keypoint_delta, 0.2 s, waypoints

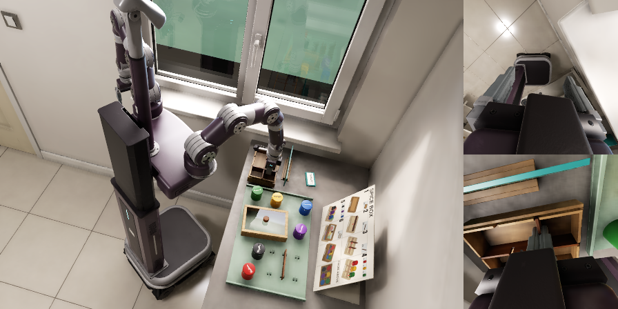R 324 1512 1135, 0 100 0, -24 0 -97, 4. L -386 1348 1419, 0 100 0, 87 0 49, 94. Base. Camera 1544, 7 77 63, 100 -9 0

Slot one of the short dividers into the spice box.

R500500500503500513496500487 L500500500500500500500500500 B500500500
